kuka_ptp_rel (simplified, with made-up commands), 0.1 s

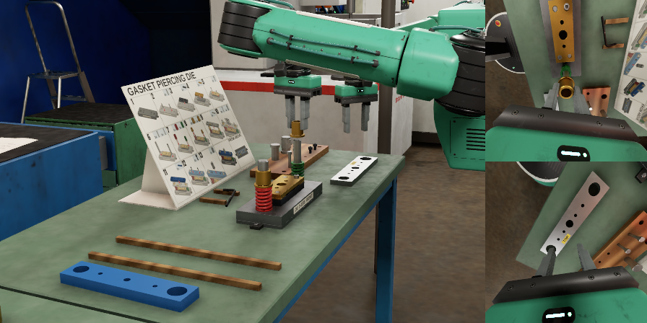R joints 112 76 -120 125 -91 80 93, 444 -377 122, 0 0 -100, 71 71 0, 44. L joints 101 4 -99 92 -79 82 -19, 513 -106 182, 0 0 -100, 97 -26 0, 28. Torso joints 654. Base. Camera -46 1349 513, 42 -87 -26, -90 -43 -3

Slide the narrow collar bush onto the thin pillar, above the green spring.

L: PTP_REL {A1 -0.23, A2 0.16, A3 -0.21, A4 0.28, A5 -0.28, A6 -0.25, A7 0.12}
L: GRIP(0.0)
